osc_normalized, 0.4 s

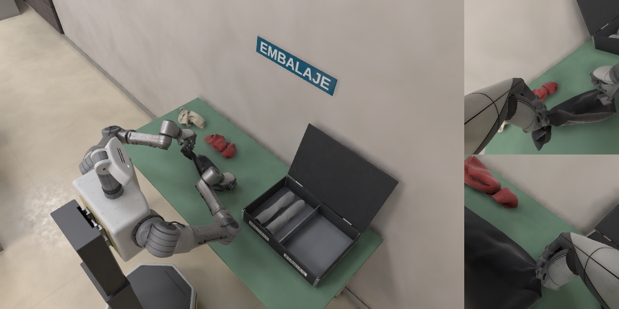R 661 30 15, 2 1 -100, 99 -14 1, 0, tips 19 49 130, 23 63 134, 6 61 133, -11 62 131. L 581 244 233, 0 0 -100, -100 0 0, 0, tips 17 -42 135, 24 -55 136, 6 -56 137, -11 -51 132. Base. Camera -154 -811 1603, 47 47 -75, 72 -69 2

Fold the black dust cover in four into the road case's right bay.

[0.000, -0.010, 0.149, -0.015, 0.013, 0.000, 1.00, 0.005, 0.016, 0.001, 0.001, -0.010, -0.002, 0.000, -0.016, 0.000, 0.000, -0.011, 0.000, 0.001, -0.001, 0.000, 0.000, 0.000, 0.000, 1.00, 0.000, 0.000, 0.000, 0.000, 0.000, 0.000, 0.000, 0.000, 0.000, 0.000, 0.000, 0.000, 0.000, 0.000, 0.000]
